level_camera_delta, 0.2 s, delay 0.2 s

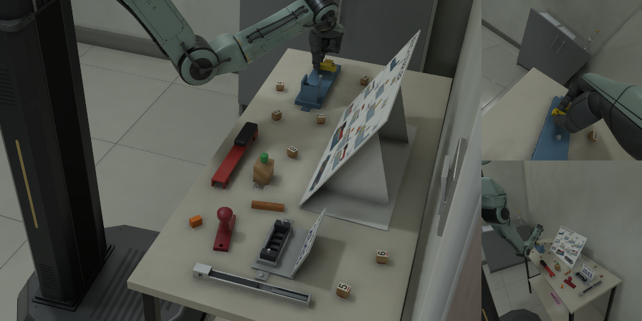R 240 865 1635, -1 100 4, 42 -3 91, 1, tips 21 42 149, 22 70 150, 8 55 76, -13 51 67. Base. Camera 911, 1 60 80, 100 -2 0

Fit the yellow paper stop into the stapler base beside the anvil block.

R500508500500500500499t501511497i501490497m500499501r500499501
